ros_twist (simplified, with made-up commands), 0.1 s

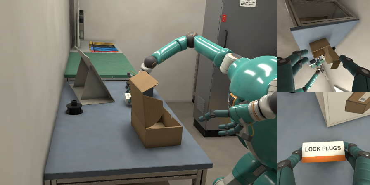R 603 -392 36, 47 3 -88, 6 -100 0, 94, tips 0 -57 146, 12 54 147, -12 54 147. L 368 316 194, 54 -62 -56, 83 26 50, 82, tips 0 51 146, 12 -48 147, -12 -49 147. Base. Camera 696 1137 566, -9 -95 -31, -100 8 5

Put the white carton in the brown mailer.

right_twist: {linear: {x: 0.001, y: 0.004, z: 0.198}, angular: {x: 0.00, y: 0.00, z: 0.00}}
right_gripper: {position: 0.079}
right_thumb: {thumb_x: 0.000, thumb_y: 0.000, thumb_z: 0.000}
right_index: {index_x: 0.000, index_y: 0.000, index_z: 0.000}
right_middle: {middle_x: 0.000, middle_y: 0.000, middle_z: 0.000}
left_twist: {linear: {x: 0.000, y: 0.000, z: 0.000}, angular: {x: 0.00, y: 0.00, z: 0.00}}
left_gripper: {position: 0.082}
left_thumb: {thumb_x: 0.000, thumb_y: 0.000, thumb_z: 0.000}
left_index: {index_x: 0.000, index_y: 0.000, index_z: 0.000}
left_middle: {middle_x: 0.000, middle_y: 0.000, middle_z: 0.000}
cmd_vel: {linear: {x: 0.000, y: 0.000}, angular: {z: 0.00}}
